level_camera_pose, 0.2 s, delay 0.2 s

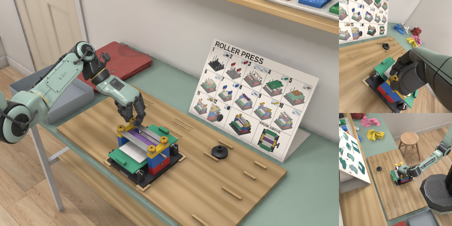R -160 818 1003, 9 100 -4, 88 -10 -46, 12, tips 16 41 148, 32 71 149, 7 74 149, -14 51 68. Base. Camera 965, -3 62 78, 100 4 0
R460704501509600496588490454012t500500500i500500500m500500500r500500500 B500500500

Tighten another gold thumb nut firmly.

R460704500508600494576490436000t513532487i497487495m500484492r500499501
